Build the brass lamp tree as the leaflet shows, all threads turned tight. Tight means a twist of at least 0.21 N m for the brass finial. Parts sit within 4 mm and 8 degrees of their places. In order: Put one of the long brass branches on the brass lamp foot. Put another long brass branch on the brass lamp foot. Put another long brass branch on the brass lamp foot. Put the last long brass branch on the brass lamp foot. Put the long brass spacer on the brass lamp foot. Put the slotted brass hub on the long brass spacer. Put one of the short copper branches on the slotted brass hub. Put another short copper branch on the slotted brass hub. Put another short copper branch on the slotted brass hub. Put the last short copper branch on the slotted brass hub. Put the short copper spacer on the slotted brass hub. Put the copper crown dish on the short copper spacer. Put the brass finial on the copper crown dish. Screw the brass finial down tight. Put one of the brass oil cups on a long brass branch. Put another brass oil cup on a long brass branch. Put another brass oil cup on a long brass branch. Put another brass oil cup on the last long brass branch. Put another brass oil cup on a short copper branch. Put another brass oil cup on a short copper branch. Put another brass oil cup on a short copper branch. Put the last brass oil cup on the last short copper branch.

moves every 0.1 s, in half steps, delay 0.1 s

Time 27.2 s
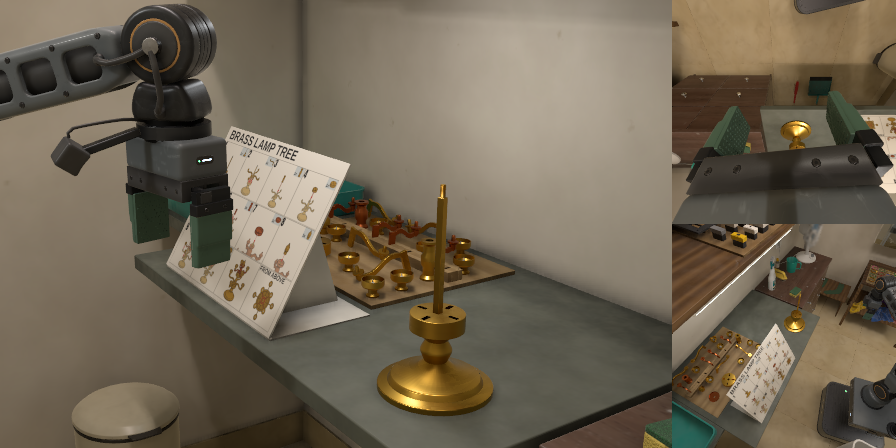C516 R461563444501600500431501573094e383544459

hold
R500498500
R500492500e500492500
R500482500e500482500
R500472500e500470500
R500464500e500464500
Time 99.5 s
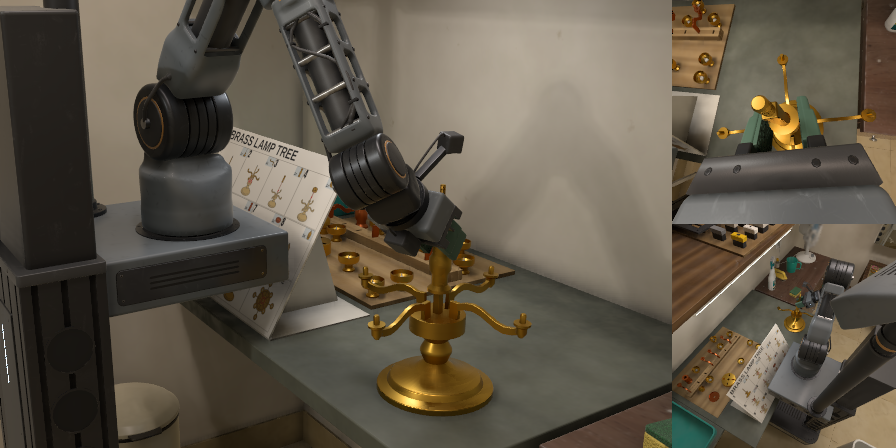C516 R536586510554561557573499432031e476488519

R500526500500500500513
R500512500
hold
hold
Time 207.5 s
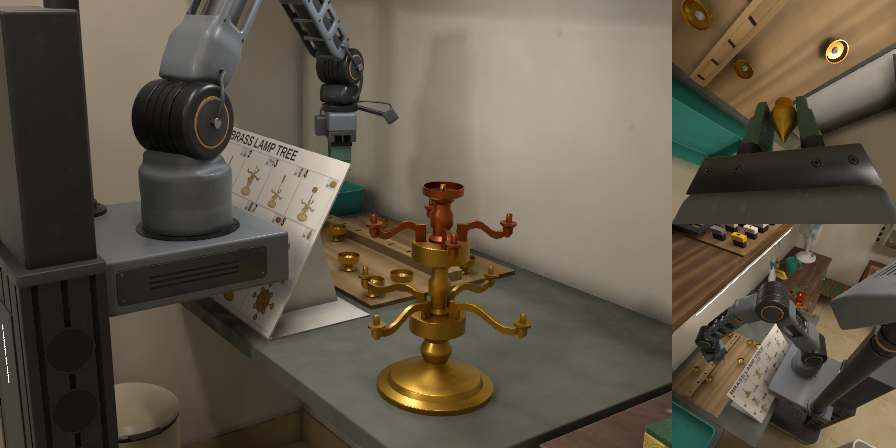C516 R503585647501600501509501400029e466484594

R527444377500534500500
R529446375498534500500
R529448375498536502500
R529450375498536502500
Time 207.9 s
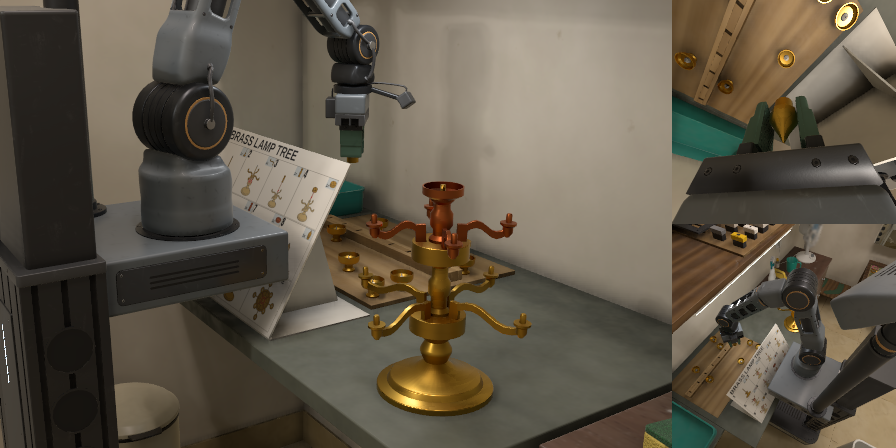C516 R509573619501600502481502402029e459473571

R530454371498536500500
R530456371498534500500
R530458371498534500500
R530460369498534500500
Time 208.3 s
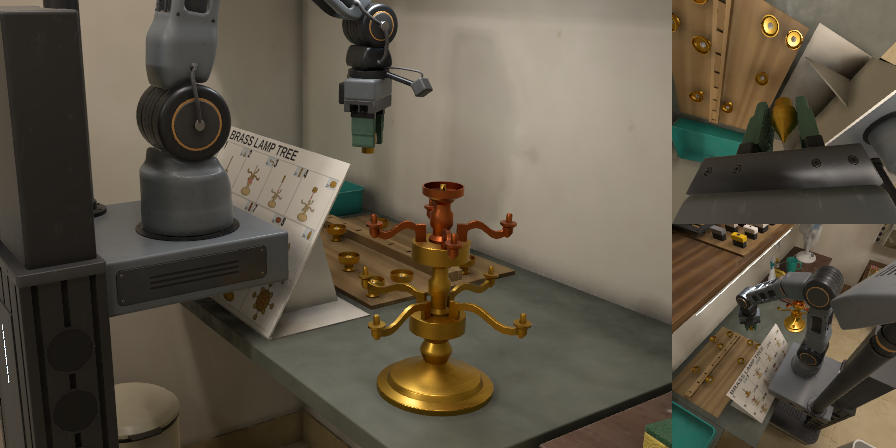C516 R515564593501600502457502410029e449471560

R531464367498534500500
R531468367498534500500
R533470367498532500500
R533472367498532502500
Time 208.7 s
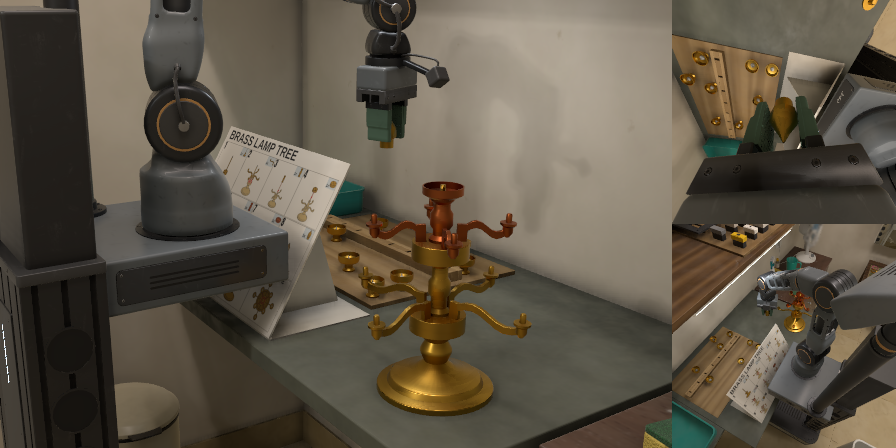C516 R521557565501600501437502422029e445470557

R533476367498530502500
R531484365498530500500
R531492367498528500500
R527500377498524500500
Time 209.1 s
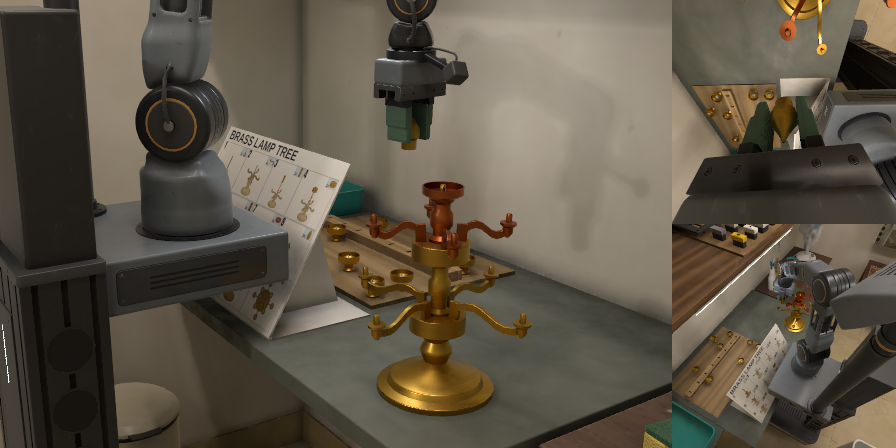C516 R527553538501600501422502437029e451471555

R522508406498518500500
R516512436498512500500
R507508467498506500500
hold
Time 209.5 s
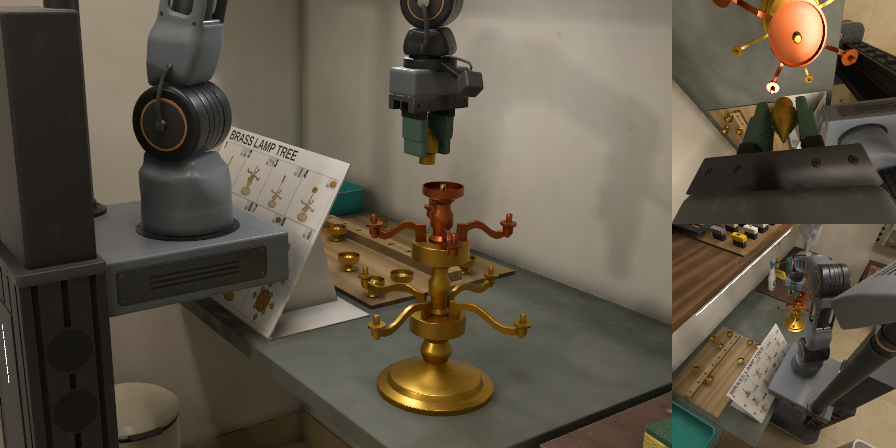C516 R531555524501600501417501445029e458472551

hold
hold
R505500479
R511500457
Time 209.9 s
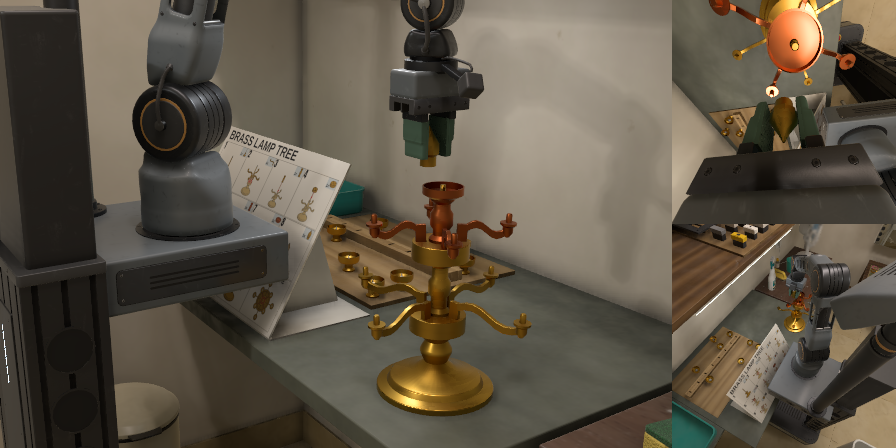C516 R531555522501600500417501445029e458472551

R516504438
R515506431
R510510447
R506514473
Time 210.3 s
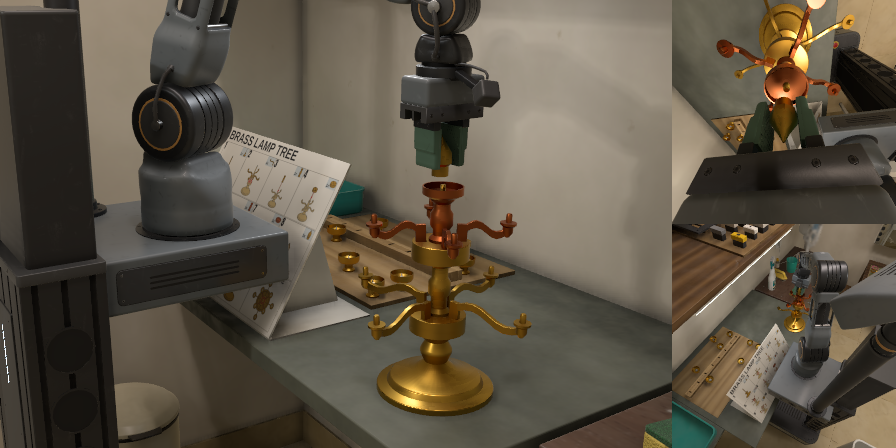C516 R534557510501600501416501445029e464474546

R501516492
R500516500
R500510500
hold
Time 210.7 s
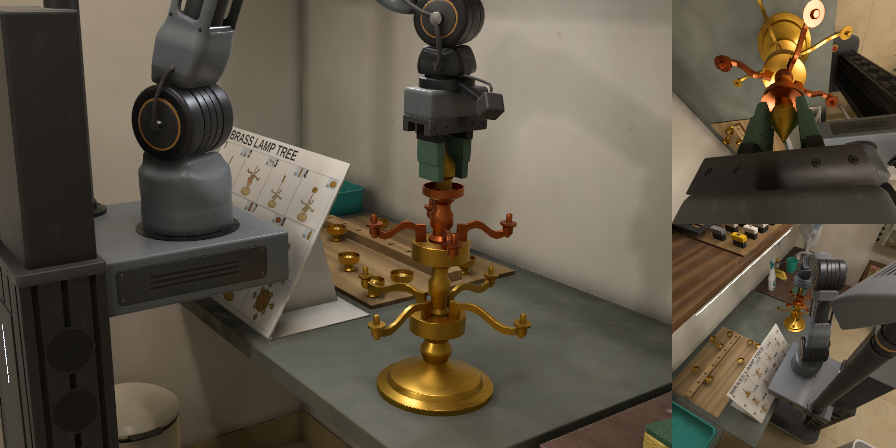C516 R534560509501600500417501445029e466475545

hold
R500500500500548500500
R502500500500594500500
R502500500500616500500
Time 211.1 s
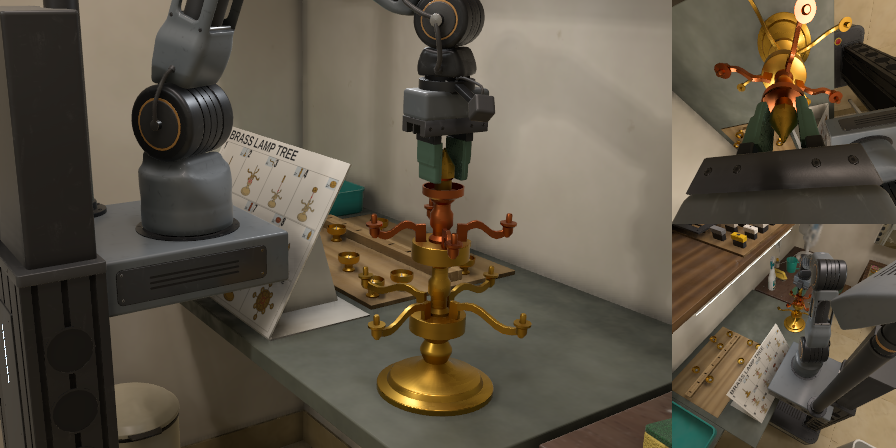C516 R534560509501600500403501474029e466475545

R502500500500616500500
R502500500500618500500
R502500498500618500500
R502500498500618500500
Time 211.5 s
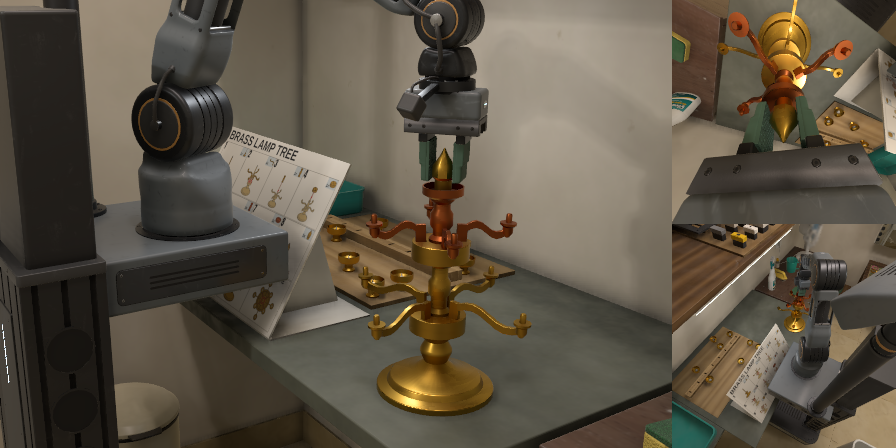C516 R534560509501600500416501554029e466475545

R502500498500618500500
R502500498500616500500
R502500498500618500500
R500500498500618500500
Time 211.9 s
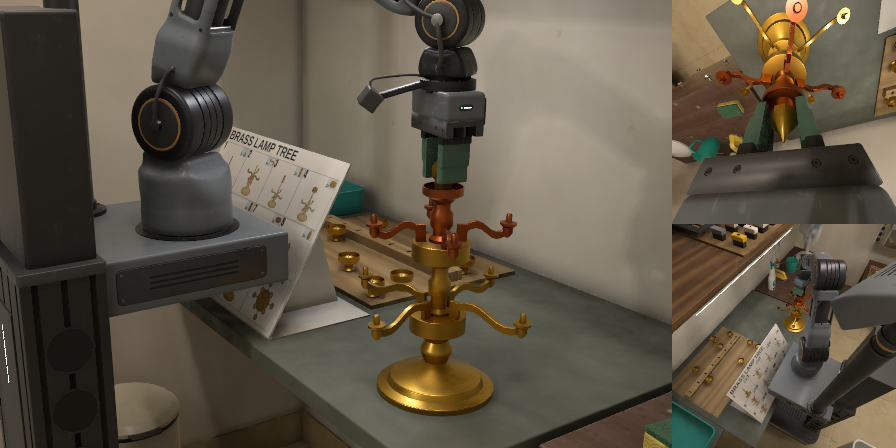C516 R534560509501600499485501599029e466475545

R500500498500618500500
R500500498500618500500
R500500498500618500500
R500500498500618500500
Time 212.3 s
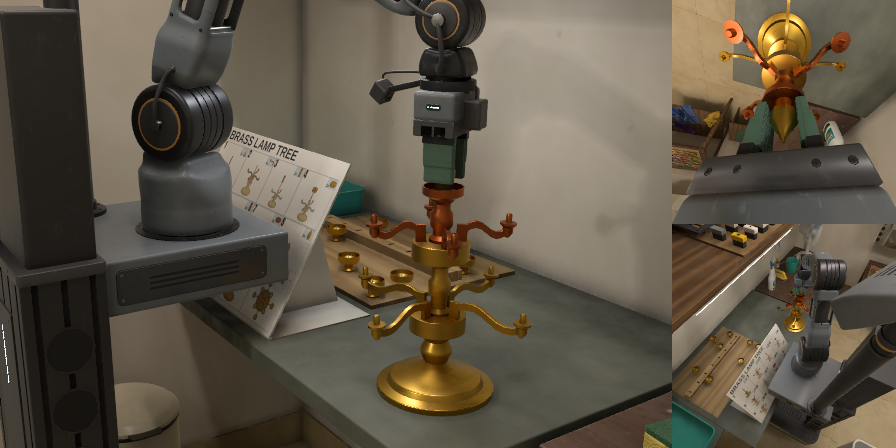C516 R534560508501600499564500577029e466475544

R500500498500618500500
R500500500500618500500
R500500500500618500500
R500500500500618500500
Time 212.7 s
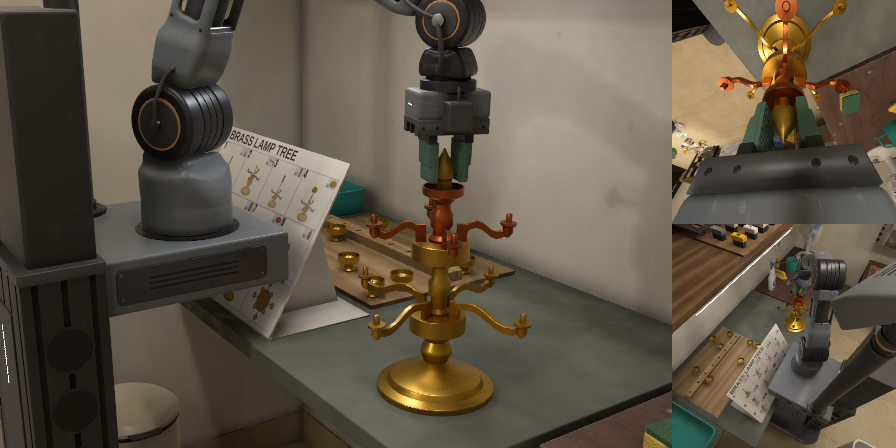C516 R534560508500600499600500502029e466475544

R500500500500616500500
R500500500500616500500
R500500500500616500500
R500500500500618500500
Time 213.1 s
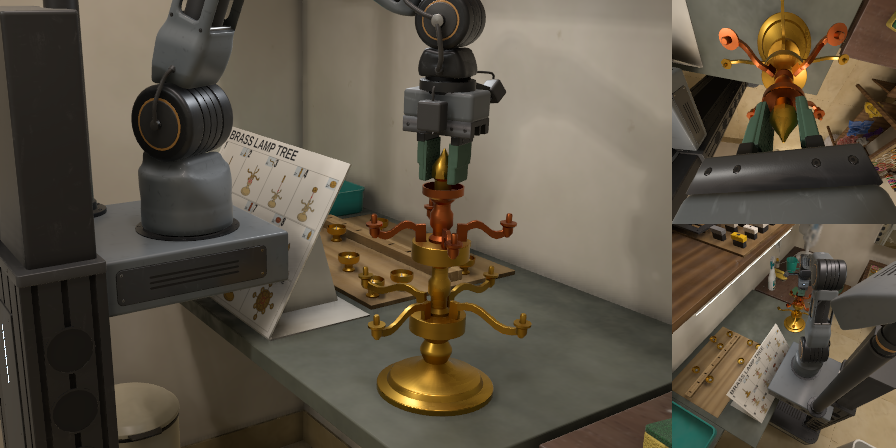C516 R534560508500600500569500427029e466475544

R500500500500618500500
R500500500498618500500
R500500500498610500500
R500500500500572500500
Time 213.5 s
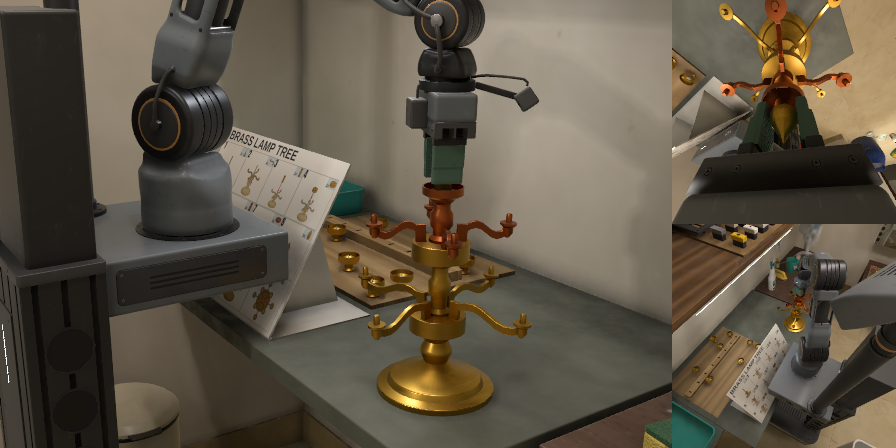C516 R534560509500600500493500400029e466475545

R500500500500528500500
hold
hold
R500500500498500500510
hold
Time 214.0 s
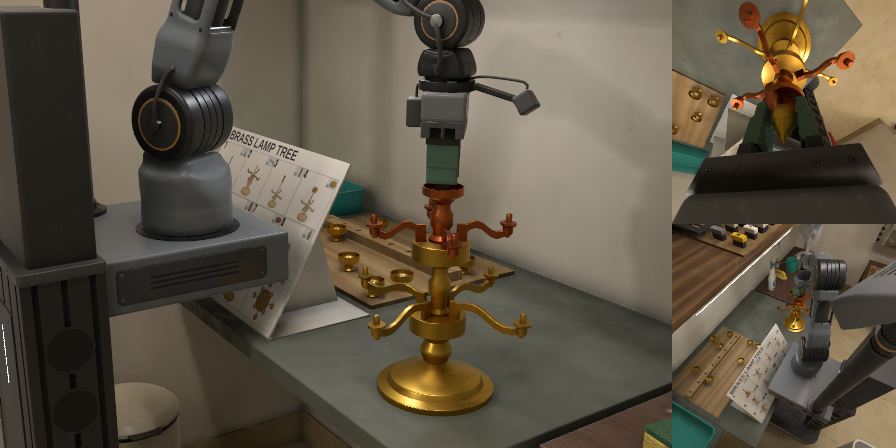C516 R534560509501600500480500402029e466475545

hold
hold
hold
hold
R500500500500492500500
